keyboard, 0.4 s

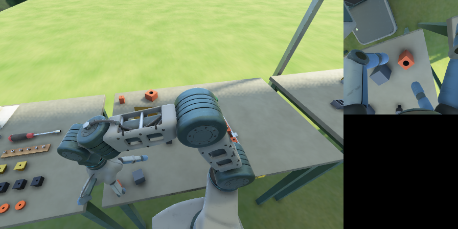R -202 573 226, 8 100 6, -59 0 81, 73, tips 0 -46 158, 124 0 138, 0 46 157, -124 0 138. Base. Camera 653, 0 71 70, 100 0 0

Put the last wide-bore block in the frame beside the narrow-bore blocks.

> a1 f8 x14 thumb 0 12 0 middle 0 -12 0
